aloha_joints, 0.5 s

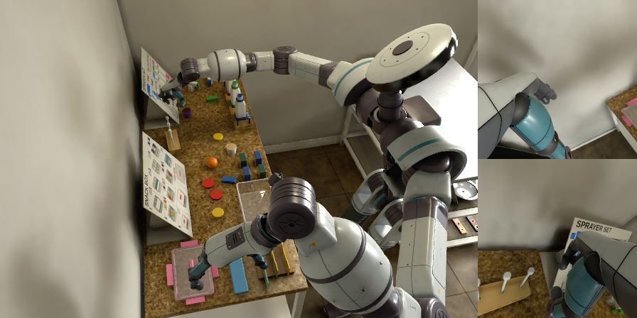R joints 60 67 -42 78 48 -67 48, 743 -702 205, 0 2 -100, 77 -64 -1, 22, tips 24 28 133, 25 88 135, 9 54 93. L joints 96 60 -37 97 71 -105 25, 664 447 632, 0 0 -100, -100 0 0, 119, tips 21 14 152, 30 -130 154, 6 -130 154. Torso joints 540. Base. Camera 707 831 1398, -12 -67 -73, -98 21 -3
[1.681, 1.050, -0.645, 1.694, 1.237, -1.831, 0.429, 1.00, 0.021, 0.014, 0.152, 0.030, -0.130, 0.154, 0.006, -0.130, 0.154, 1.047, 1.173, -0.732, 1.365, 0.835, -1.174, 0.842, 0.19, 0.024, 0.028, 0.133, 0.025, 0.088, 0.135, 0.009, 0.054, 0.093, 0.540, 0.000, 0.000, 0.000]

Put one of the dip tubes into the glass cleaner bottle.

[1.681, 1.050, -0.644, 1.695, 1.238, -1.831, 0.430, 1.00, 0.021, 0.014, 0.152, 0.030, -0.130, 0.154, 0.006, -0.130, 0.154, 1.106, 1.065, -0.753, 1.305, 0.744, -1.212, 0.850, 0.19, 0.024, 0.028, 0.133, 0.025, 0.088, 0.135, 0.009, 0.054, 0.093, 0.540, 0.000, 0.000, 0.000]
